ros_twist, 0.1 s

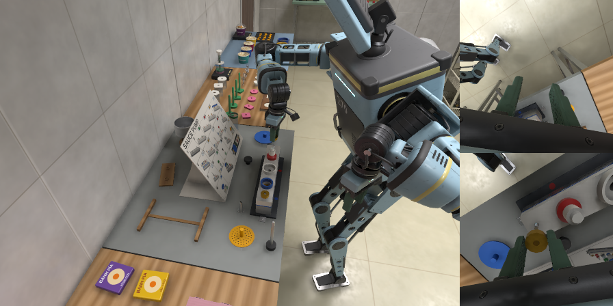R 351 -96 145, 1 0 -100, 56 83 1, 31. L 255 403 278, -1 0 -100, 88 48 -1, 41. Base. Camera 630 904 916, -7 -76 -64, -99 11 -3

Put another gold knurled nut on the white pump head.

right_twist: {linear: {x: 0.001, y: 0.001, z: -0.071}, angular: {x: -0.07, y: 0.10, z: 0.02}}
right_gripper: {position: 0.023}
left_twist: {linear: {x: 0.000, y: 0.000, z: 0.000}, angular: {x: 0.00, y: 0.00, z: 0.00}}
left_gripper: {position: 0.041}
cmd_vel: {linear: {x: 0.000, y: 0.000}, angular: {z: 0.00}}
